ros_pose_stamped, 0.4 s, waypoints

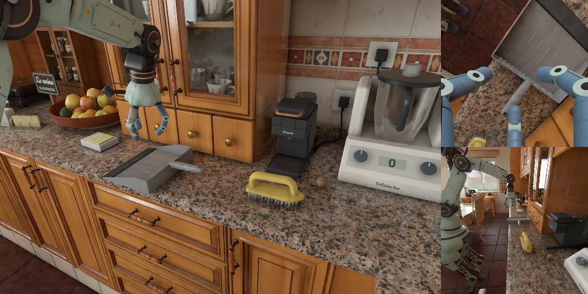R 505 113 1094, -1 15 -99, 99 12 1, 61, tips 0 -39 146, 33 19 146, -33 19 146. Camera -37 -436 1418, 77 43 -46, 47 -88 -4
pose: {position: {x: 0.5048, y: 0.1128, z: 1.0943}, orientation: {x: -0.659, y: -0.748, z: -0.056, w: 0.054}}
gripper: {position: 0.0606}
thumb: {thumb_x: 0.0000, thumb_y: -0.0386, thumb_z: 0.1464}
index: {index_x: 0.0334, index_y: 0.0191, index_z: 0.1463}
middle: {middle_x: -0.0327, middle_y: 0.0190, middle_z: 0.1463}

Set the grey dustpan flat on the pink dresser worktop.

pose: {position: {x: 0.5386, y: 0.0993, z: 1.0503}, orientation: {x: -0.808, y: -0.580, z: -0.059, w: 0.084}}
gripper: {position: 0.0621}
thumb: {thumb_x: 0.0000, thumb_y: -0.0386, thumb_z: 0.1467}
index: {index_x: 0.0342, index_y: 0.0196, index_z: 0.1463}
middle: {middle_x: -0.0334, middle_y: 0.0196, middle_z: 0.1463}
